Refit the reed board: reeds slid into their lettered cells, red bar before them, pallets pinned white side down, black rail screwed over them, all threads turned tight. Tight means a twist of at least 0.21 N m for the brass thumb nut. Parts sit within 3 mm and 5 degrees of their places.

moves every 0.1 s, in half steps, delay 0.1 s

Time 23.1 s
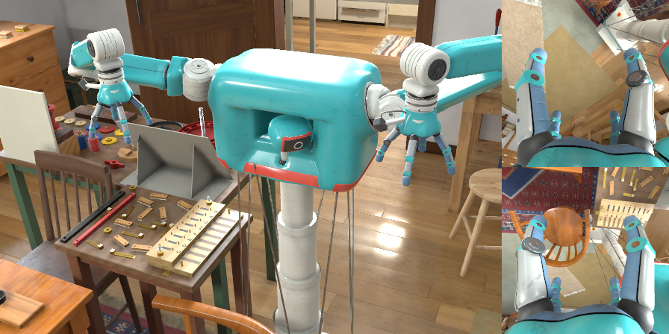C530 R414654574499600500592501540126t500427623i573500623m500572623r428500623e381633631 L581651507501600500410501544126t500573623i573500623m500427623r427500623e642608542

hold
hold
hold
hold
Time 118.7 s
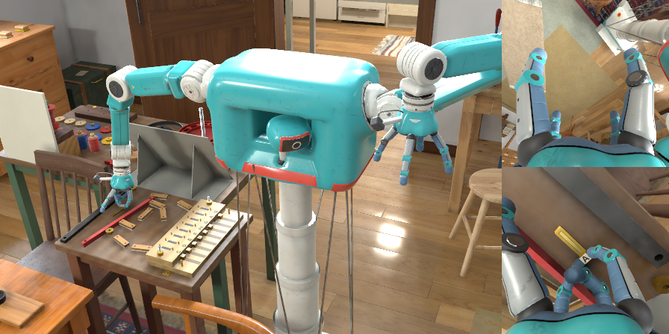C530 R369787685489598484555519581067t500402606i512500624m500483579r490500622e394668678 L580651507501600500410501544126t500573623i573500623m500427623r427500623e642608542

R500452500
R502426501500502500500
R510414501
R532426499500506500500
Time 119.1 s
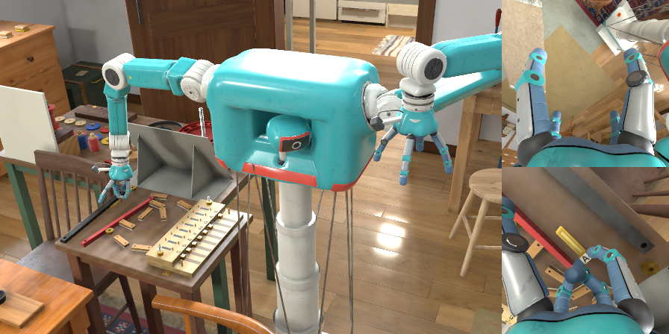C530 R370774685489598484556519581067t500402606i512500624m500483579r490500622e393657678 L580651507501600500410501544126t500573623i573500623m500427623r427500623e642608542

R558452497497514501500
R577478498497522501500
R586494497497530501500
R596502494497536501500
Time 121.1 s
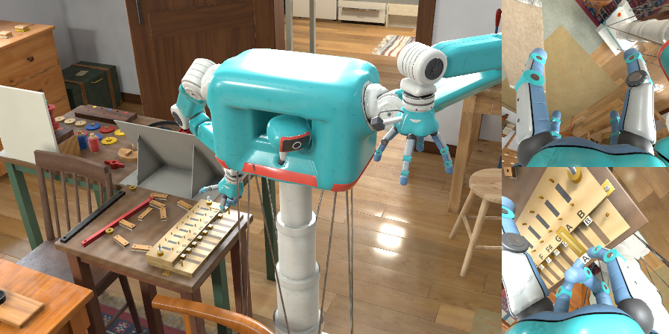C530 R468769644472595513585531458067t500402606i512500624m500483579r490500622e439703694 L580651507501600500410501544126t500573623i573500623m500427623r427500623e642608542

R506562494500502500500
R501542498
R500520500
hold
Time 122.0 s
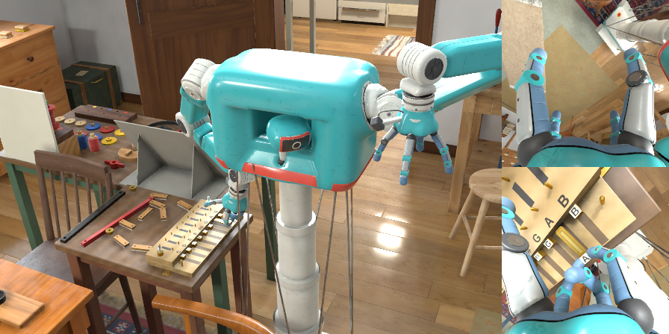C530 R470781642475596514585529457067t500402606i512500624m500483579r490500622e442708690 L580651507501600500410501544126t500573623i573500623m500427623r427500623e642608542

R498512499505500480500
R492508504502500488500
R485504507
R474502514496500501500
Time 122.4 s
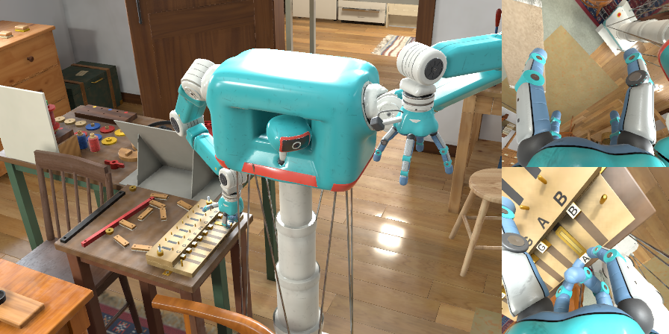C530 R469782642487598517588519457067t500402606i512500624m500483579r490500622e437707689 L580651507501600500410501544126t500573623i573500623m500427623r427500623e642608542

R466502518493500502500
R461502520495500502500
R461502520
R467502516
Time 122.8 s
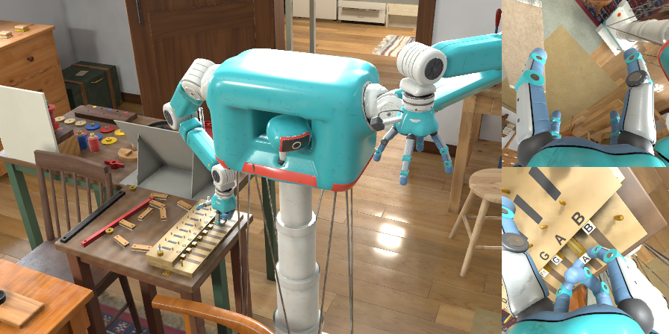C530 R462782646486598514588518457067t500402606i512500624m500483579r490500622e432701692 L580651507501600500410501544126t500573623i573500623m500427623r427500623e642608542

R477502511
hold
R497500501
hold
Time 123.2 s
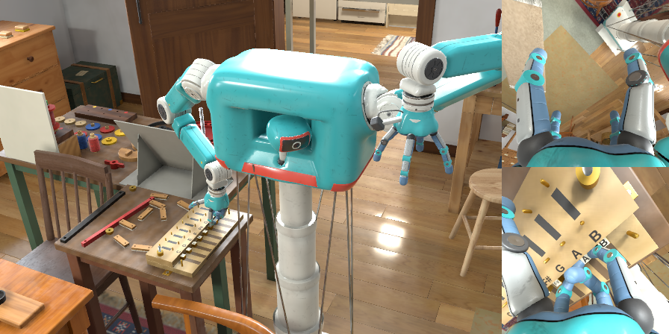C530 R457782648486598513588518457067t500402606i512500624m500483579r490500622e428697693 L580651507501600500410501544126t500573623i573500623m500427623r427500623e642608542

hold
Ri502500500r499500499
Ri504500500r492500499
Ri505500500
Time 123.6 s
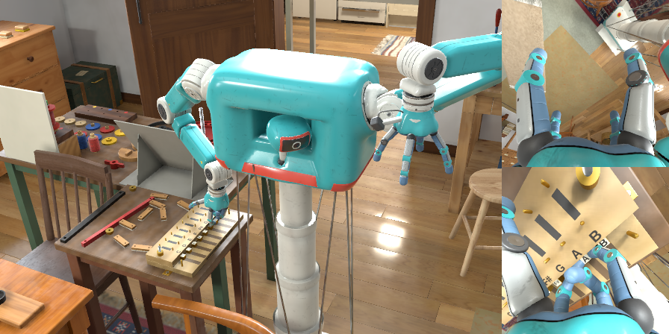C530 R457782648486598514588519457067t500402606i513500624m500483579r489500622e428697693 L580651507501600500410501544126t500573623i573500623m500427623r427500623e642608542

Rr492500499
Ri501500500r493500501
R498504499i498500500r494500503
R498504499i497500500r498500503
Rr503500502
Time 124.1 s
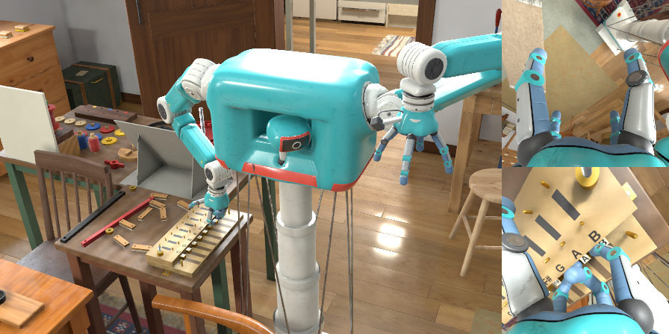C530 R457782649486598513588519457067t500402606i516500624m500483579r484500620e428697693 L580651507501600500410501544126t500573623i573500623m500427623r427500623e642608542

Rr505500501
Rr506500501
Rr503500501
Rr499500500
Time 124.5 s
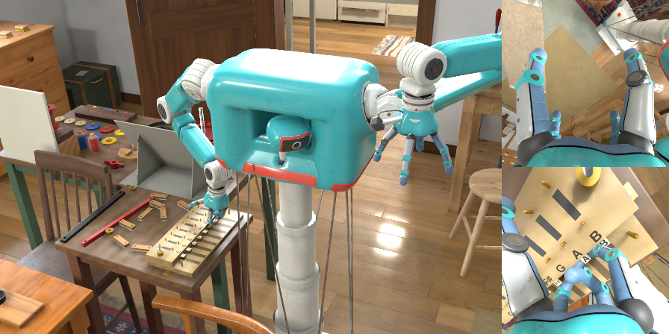C530 R457782648486598513588519457067t500402606i514500624m500483579r487500622e428697693 L580651507501600500410501544126t500573623i573500623m500427623r427500623e642608542

Rr496500499
Ri499500499r492500499
Ri499500500r493500499
R501504498r493500500
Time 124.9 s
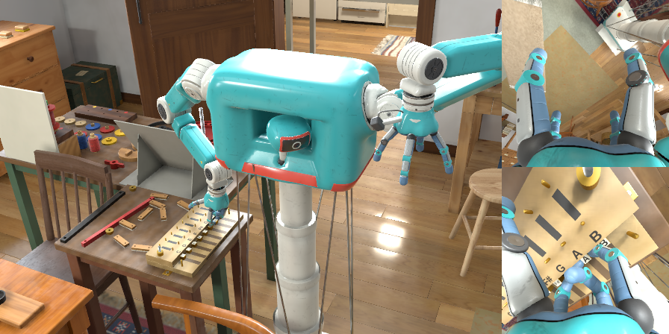C530 R457782648486598513588519457067t500402606i514500624m500483579r486500621e428697693 L580651507501600500410501544126t500573623i573500623m500427623r427500623e642608542

R501504498r493500501
Rr493500504
Rr497500503
Rr502500502
R501492498t500526516i501500499m500523539r500500502
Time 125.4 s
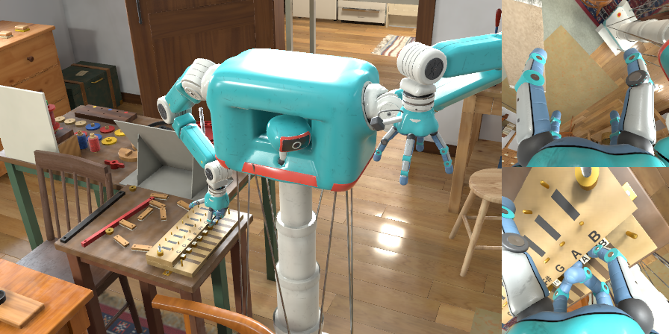C530 R457782649486598513588519457067t500402606i513500624m500483579r484500621e428697693 L580651507501600500410501544126t500573623i573500623m500427623r427500623e642608542

R501470498t500537517m500531544r501500502
R495450496
R479438493500502500500t500524504m500520515
R455448490500516500500t500521501
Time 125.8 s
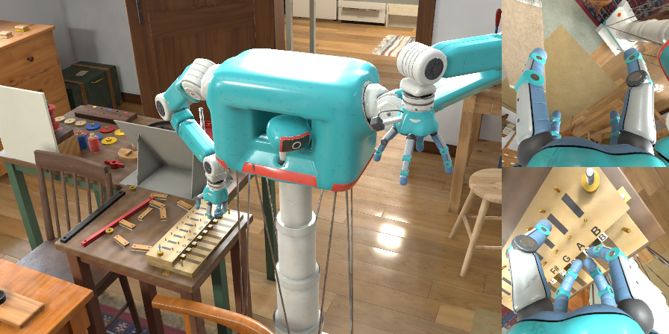C530 R456774648486598513588518456059t500437623i514500623m500509621r485500623e426695694 L580651507501600500410501544126t500573623i573500623m500427623r427500623e642608542

R426474487499538497500t500519500
R410494485497558497500t500515500
R405502487494574498500t500512500e468448506
R407504492494582498500t500512500e481450510
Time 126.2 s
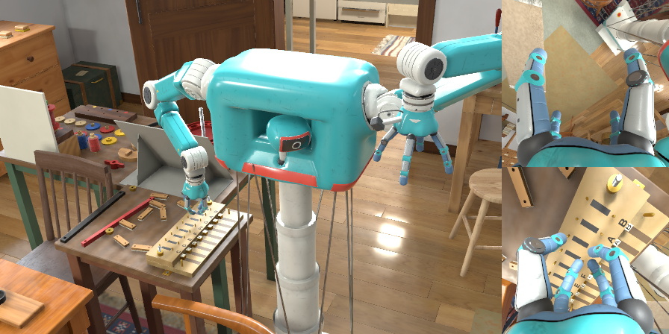C530 R440768645492599515570516430042t500458623i514500623m500514623r486500623e417685694 L580651507501600500410501544126t500573623i573500623m500427623r427500623e642608542

R408502497494584498500t500512500
R408502503494584500500t500512500
R409504510493584502500t500512500
R411504517495586502500t500512500
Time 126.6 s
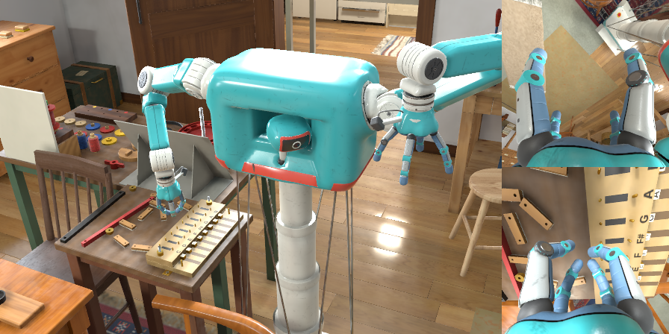C530 R420768645502599512514512402028t500473623i514500623m500514623r486500623e414675697 L580651507501600500410501544126t500573623i573500623m500427623r427500623e642608542

R413502524494586504500i499500500m500499500r501500500e522482523
R415502536494584504500t500507496i487500494m500488494r513500494e531488526
R422502547494584504500t500503500i500500501m500501500r499500500
R427504555496584505500t500507497i492500496m500492496r509500495
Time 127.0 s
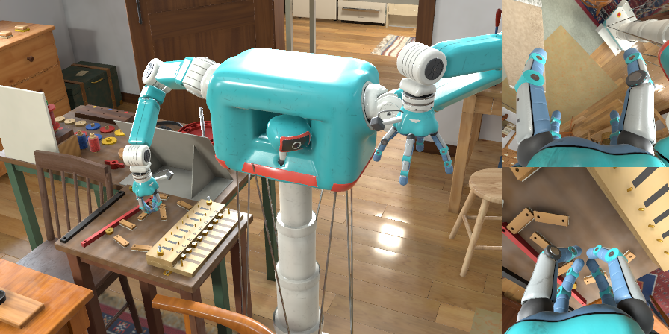C530 R401768651505600505452507413012t500484622i509500621m500509621r491500621e418672701 L580651507501600500410501544126t500573623i573500623m500427623r427500623e642608542

R434504561497584508500t500514493i483500488m500483488r517500488
R437504565499582508500t500499501i502500501m500502501r498500501
R436504566500578506500t500503499i494500496m500493496r506500497
R443518558501564504500t500495504i508500504m500507504r492500504
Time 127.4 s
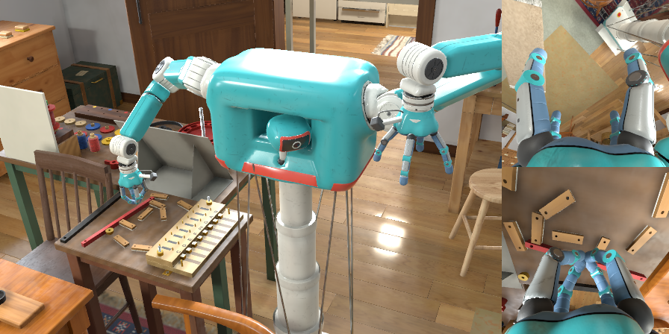C530 R388768662503600500412502452003t500491619i506500619m500507620r494500619e426673705 L580651507501600500410501544126t500573623i573500623m500427623r427500623e642608542

R457542544501540504500
R474554527501520503500
R490552511m500503501
R497536501
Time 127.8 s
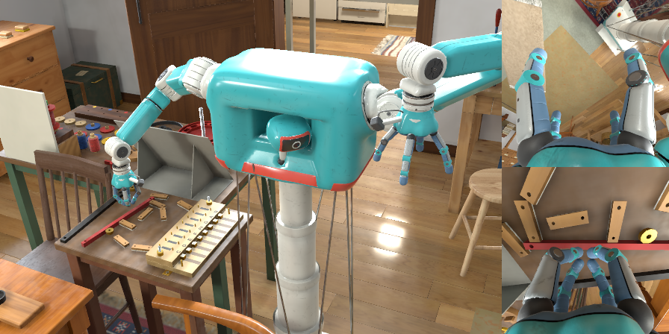C530 R378777672500600500401500485014t500486623i513500623m500513623r487500623e428680704 L580651507501600500410501544126t500573623i573500623m500427623r427500623e642608542

R500518500
hold
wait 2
Rt500492500i509500500m500508500r491500500
Rt500489500i512500500m500511500r488500500
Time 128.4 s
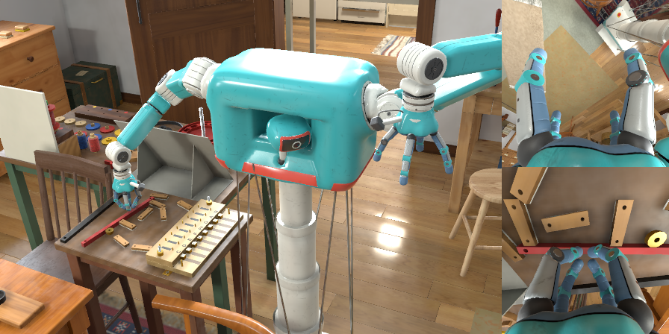C530 R378780672500600500401500484015t500486623i514500623m500514623r487500623e428683702 L580651507501600500410501544126t500573623i573500623m500427623r427500623e642608542

hold
Ri506500500
hold
hold
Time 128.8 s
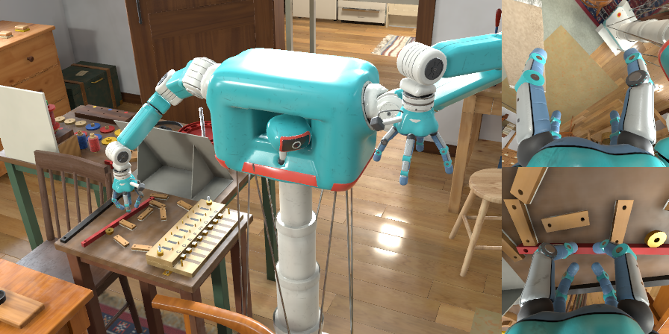C530 R378780672500600500401500484035t500475623i524500623m500524623r476500623e428683702 L580651507501600500410501544126t500573623i573500623m500427623r427500623e642608542

R500510500
R500522500
R501530498
R501528498
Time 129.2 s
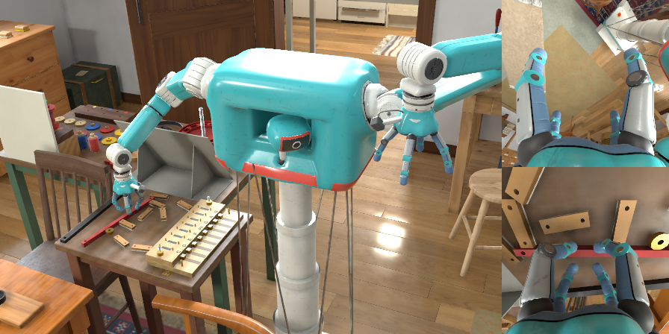C530 R378782672500600500401500484037t500475623i525500623m500525623r475500623e428684701 L580651507501600500410501544126t500573623i573500623m500427623r427500623e642608542

R500520500
hold
R500504500
hold
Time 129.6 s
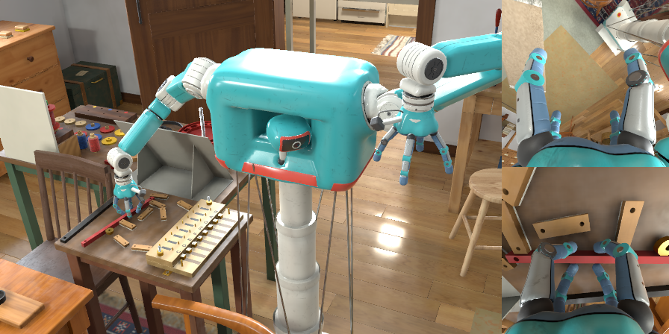C530 R379786672500600500401500484037t500475623i525500623m500525623r475500623e428687700 L580651507501600500410501544126t500573623i573500623m500427623r427500623e642608542

hold
Rt500506500i495500500m500495500r504500500
hold
Rt500506500i495500500m500495500r504500500
Rt500506500i495500500m500494500r505500500
Rt500506500i495500500m500494500r505500500
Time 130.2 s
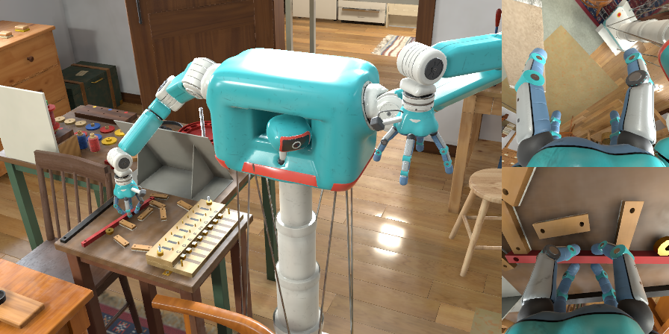C530 R379786672500600500401500484027t500481623i520500623m500521624r478500623e428687700 L580651507501600500410501544126t500573623i573500623m500427623r427500623e642608542

Rt500506500i495500500m500494500r505500500
Rt500501499i495500500m500499499r505500500
Ri494500500r500500499
Rt500508496i492500496m500489495r508500496
Rt500514494i485500492m500481491r516500492
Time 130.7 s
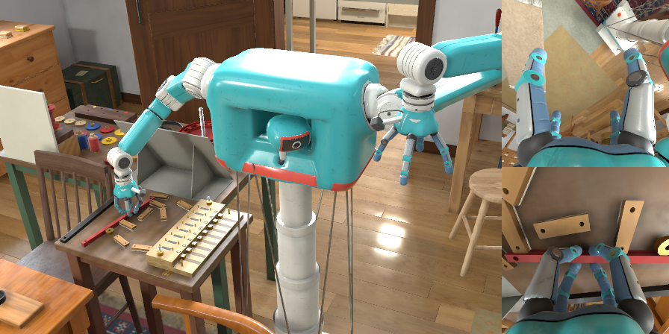C530 R379785672500600500401500484022t500484624i516500624m500519624r481500624e428687700 L580651507501600500410501544126t500573623i573500623m500427623r427500623e642608542

Rt500517492i480500487m500475487r522500488
hold
hold
hold
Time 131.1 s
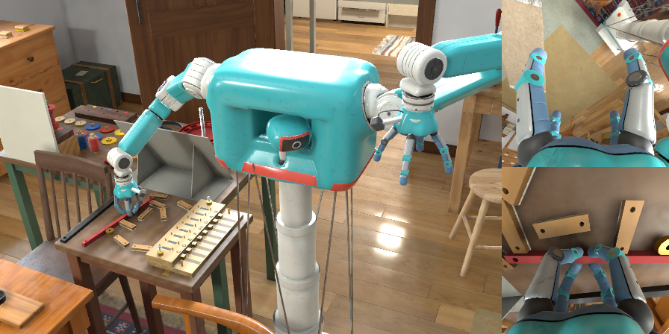C530 R379786672500600500401500484017t500486623i514500623m500517623r483500622e428687700 L580651507501600500410501544126t500573623i573500623m500427623r427500623e642608542

R498480499
R498452499
R503428499
R507418492
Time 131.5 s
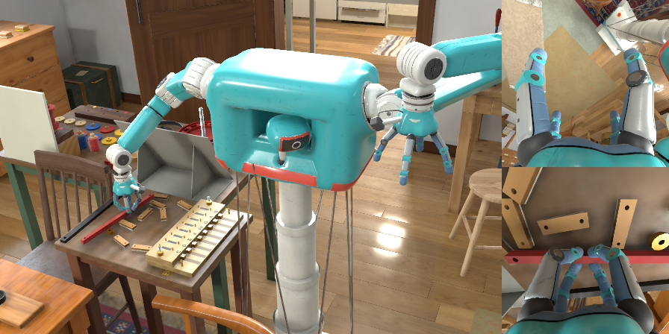C530 R378780672500600500401500484017t500486623i514500623m500517623r483500622e428684702 L580651507501600500410501544126t500573623i573500623m500427623r427500623e642608542

R522432474500498500500
R538458454500496500500
R552480438500496500500
R559496430500496500500
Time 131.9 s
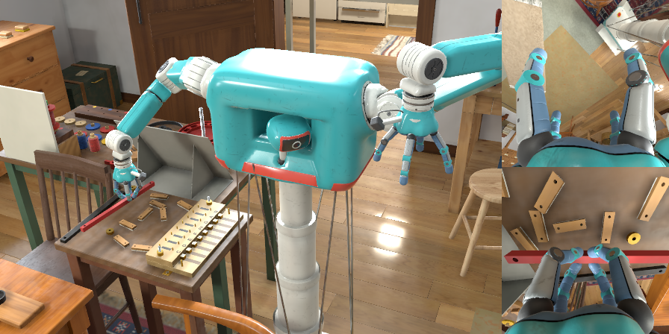C530 R383766667500600500401500483017t500486623i514500623m500517623r483500622e429673707 L580651507501600500410501544126t500573623i573500623m500427623r427500623e642608542

R565502430498494499500
R568502433498494499500
R575502438500494500500
R578502441500494500500m499478488
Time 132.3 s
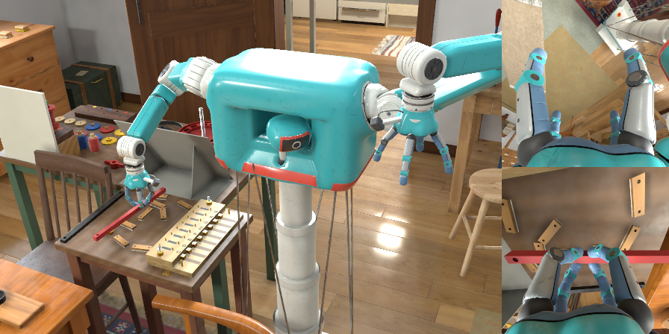C530 R395765654500600500402500479017t500486623i514500623m500517623r483500622e430677706 L580651507501600500410501544126t500573623i573500623m500427623r427500623e642608542

R580502448498494499500
R586502454498494499500m499478488
R590504466500494500500m499478488
R593502476500494500500m499478488
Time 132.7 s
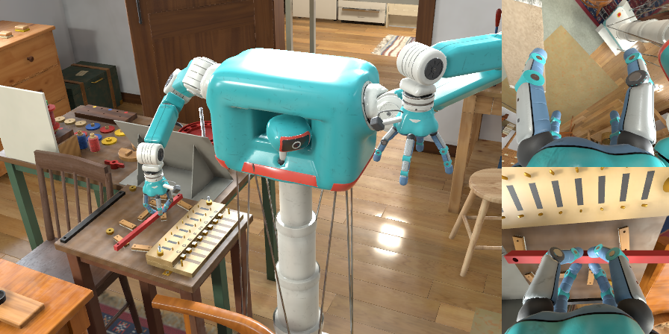C530 R415765640500600500403500475017t500486623i514500623m500517623r483500622e435684705 L580651507501600500410501544126t500573623i573500623m500427623r427500623e642608542

R595502489500494500500m499478488
R596502500501496498500m498478488
R597502507501496498500i481501488m498478488
R595504508498494499500i481501488m498478488
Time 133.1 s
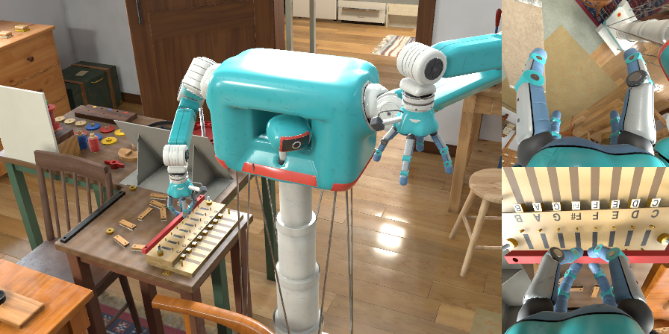C530 R436765638500600500404500471017t500486623i514500623m500517623r483500622e445689705 L580651507501600500410501544126t500573623i573500623m500427623r427500623e642608542

R585518507i481501488m498478488
R571532504500498500500i481501488m498478488r521501488e547508500
R543540505i481501488m498478488r521501488
R516540502i481501488m498478488r521501488
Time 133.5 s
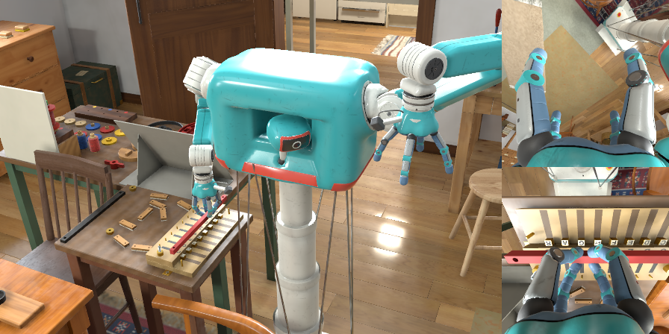C530 R454768639500600500405500468017t500486623i514500623m500517623r483500622e458690707 L580651507501600500410501544126t500573623i573500623m500427623r427500623e642608542

R504526501i481501488m498478488r521501488
Ri481501488m498478488r521501488
R500502500i481501488m498478488r521501488
Ri481501488m498478488r521501488
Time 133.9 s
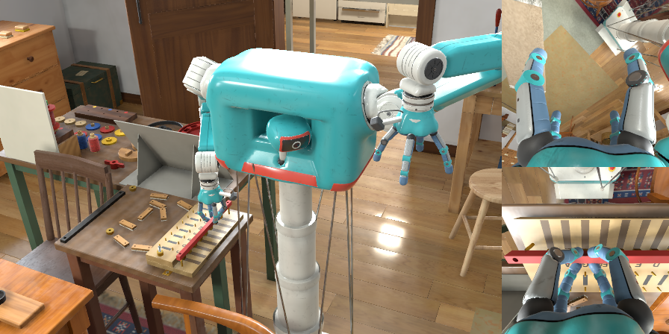C530 R457774639500600500405500468017t500486623i514500623m500517623r483500622e460692706 L580651507501600500410501544126t500573623i573500623m500427623r427500623e642608542

Ri481501488m498478488r521501488
Ri481501488m498478488r521501488
R501504498i481501488m498478488r521501488
R499506496i481501488m498478488r521501488
R499508496t499514492i481501488m497478488r521501488
R501512498t499514492i481501488m497478488r521501488
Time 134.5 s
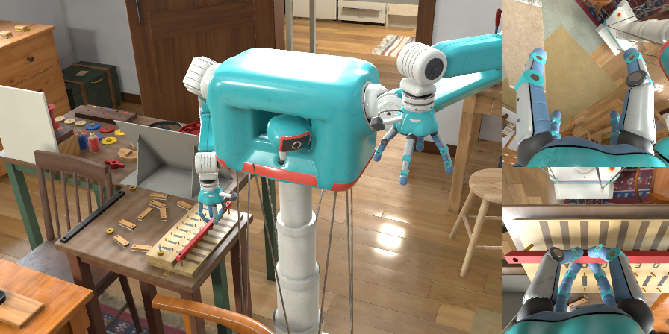C530 R457774639500600500405500468017t500486623i514500623m500517623r483500622e460692705 L580651507501600500410501544126t500573623i573500623m500427623r427500623e642608542

R500514500t499514492i481501488m497478488r521501488
R500514500t499514492i481501488m497478488r521501488
R500512500i481501488m497478488r521501488
R500512500t499514493i481501488m497478488r521501488
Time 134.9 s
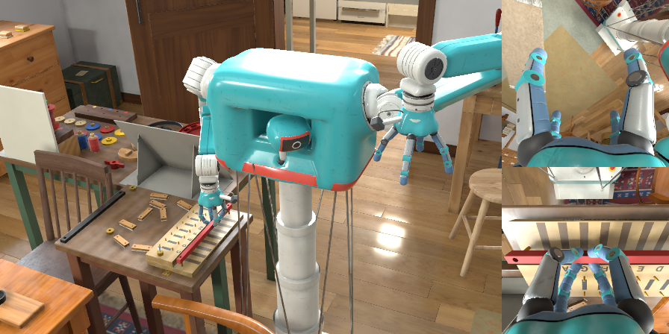C530 R457777639500600500405500468017t500486623i514500623m500517623r483500622e460694705 L580651507501600500410501544126t500573623i573500623m500427623r427500623e642608542

R500512500501500503500t499514493i481501488m497478488r521501488
R501512498502500505500i481501487m497478488r521501488
R501512498502500505500t499514492i481501488m497478488r521501488
R503514499502500505500t499514492i481501488m497478488r521501488
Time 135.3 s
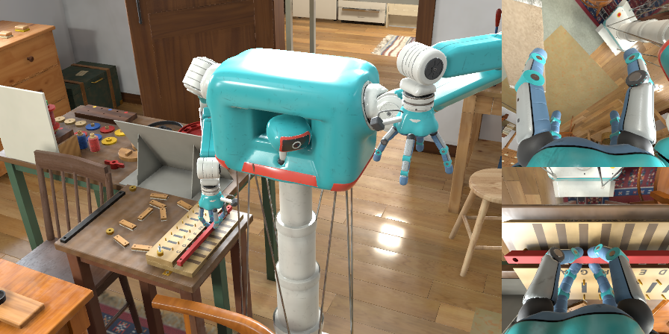C530 R457779639498600501405498468017t500486623i514500622m500517623r483500622e461695704 L580651507501600500410501544126t500573623i573500623m500427623r427500623e642608542

R500510500502500505500t499514492i481501488m497478488r521501488
Rt499514492i481501488m497478488r521501488
Ri481501488m497478488r521501488
Ri481501488m497478488r521501488
Ri481501488m497478488r521501488
Rt500507497i490501495m498488495r511501495
R503502499t500500501i499500500m500499500r501500500
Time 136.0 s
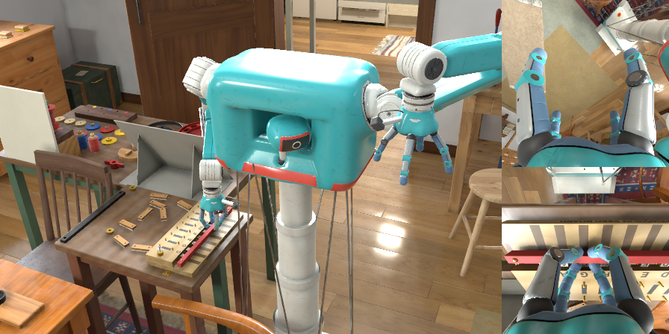C530 R457780639495600502405496468017t500486623i514500622m500517623r483500622e462696703 L580651507501600500410501544126t500573623i573500623m500427623r427500623e642608542

Rt500499500i501500500m500501500r499500500
R503500499t500498500i502500500m500502500r498500500
Rt500497499i503500499m500503499r497500499
Rt500492499i507500499m500506499r494500499
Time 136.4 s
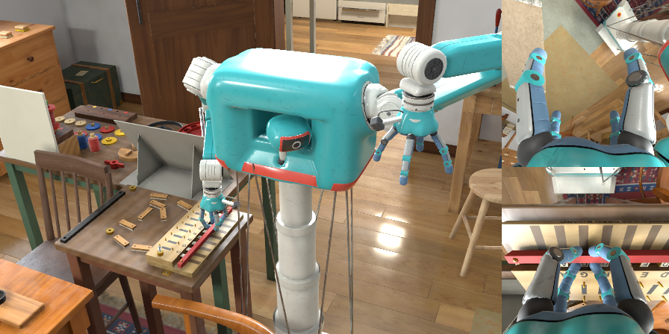C530 R457780639495600502405496468022t500484624i516500623m500519624r480500623e463696703 L580651507501600500410501544126t500573623i573500623m500427623r427500623e642608542

Ri507500500m500506499r493500500
Rm500505499r493500500
Rm500501500r499500500
Rm500499500r502500500
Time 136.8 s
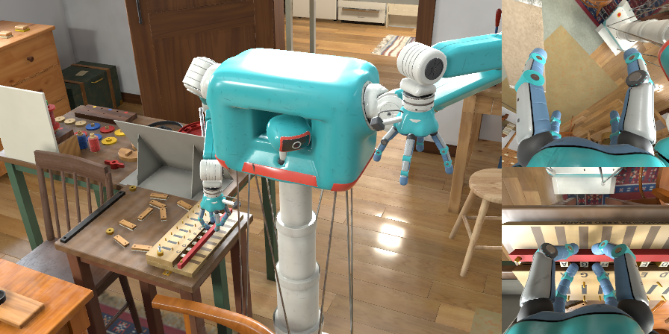C530 R457780638495600502405496468034t500477623i522500622m500524623r475500623e463696703 L580651507501600500410501544126t500573623i573500623m500427623r427500623e642608542

hold
R496492499
R491472495m500499500
R472462488500492500500
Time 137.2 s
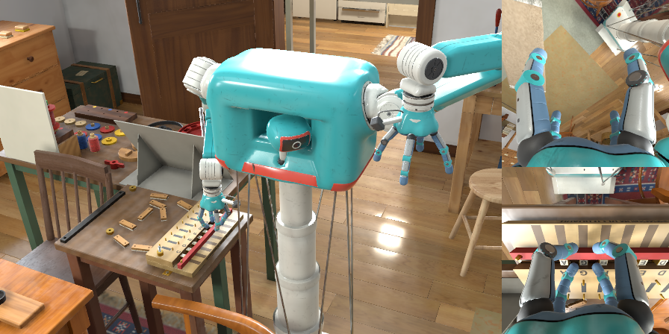C530 R457778638495600502405496468035t500476623i523500623m500524623r476500623e463696703 L580651507501600500410501544126t500573623i573500623m500427623r427500623e642608542

R445462482500478500500
R431474480501456498500
R435488481501434498500
R440496483501422498500
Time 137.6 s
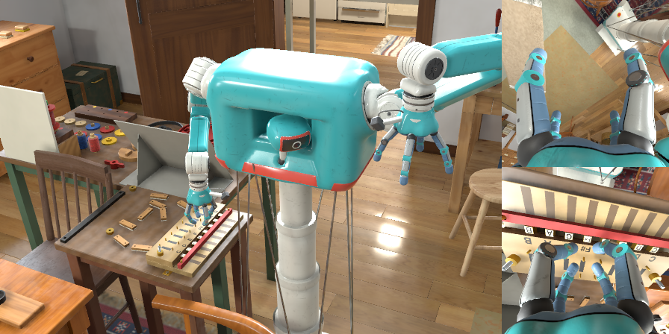C530 R445771634495600501416497446034t500476623i523500623m500524623r476500623e450695703 L580651507501600500410501544126t500573623i573500623m500427623r427500623e642608542

R443500486501418498500
R443502486501416496500
R444502484501416496500
R444502484501416498500
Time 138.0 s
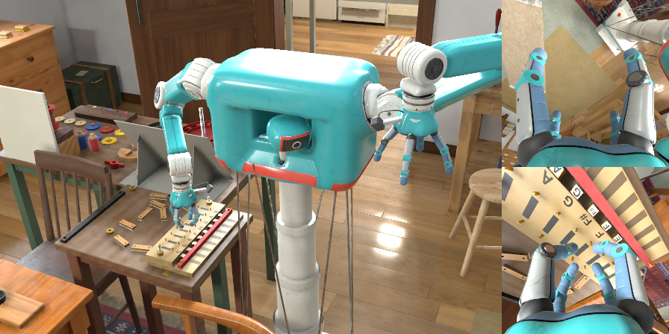C530 R433770631497600500463498407034t500476623i523500623m500524623r476500623e425689697 L580651507501600500410501544126t500573623i573500623m500427623r427500623e642608542

R446504485503416499500
R446504485503416499500
R443502486503418499500
R443502486503416499500
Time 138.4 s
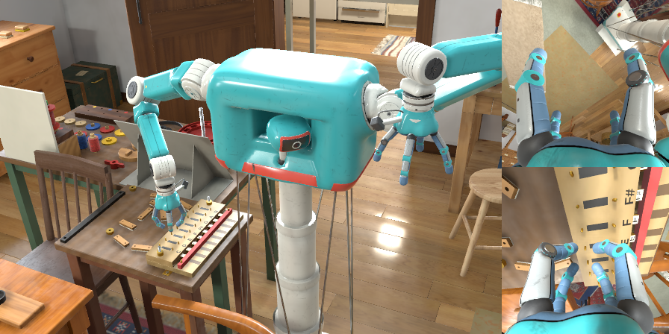C530 R423770628498600500517500401034t500476623i523500623m500524623r476500623e406680687 L580651507501600500410501544126t500573623i573500623m500427623r427500623e642608542

R446504485503416499500
R446508485502416501500
R446510485502416501500
R446520485504422501500
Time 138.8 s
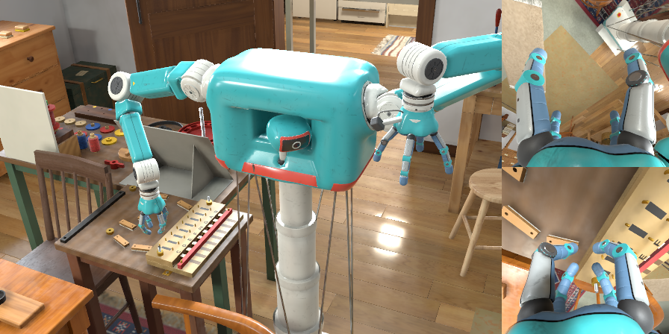C530 R410771625498600500572502431034t500476623i523500623m500524623r476500623e395672677 L580651507501600500410501544126t500573623i573500623m500427623r427500623e642608542

R443534486502428501500
R455542488502448501500
R475542493499474502500
R491532497
